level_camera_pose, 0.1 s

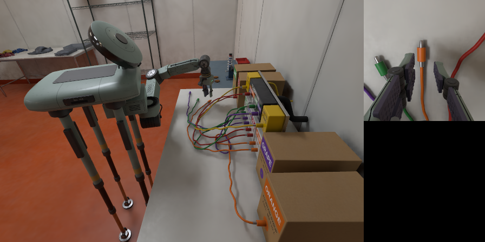R 144 603 1211, 12 98 13, 73 0 -68, 28. Base. Camera 682, -4 56 83, 100 8 0
R536651553512598513573500432028 B500500500

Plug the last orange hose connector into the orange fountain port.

R536651554512598513574500432028
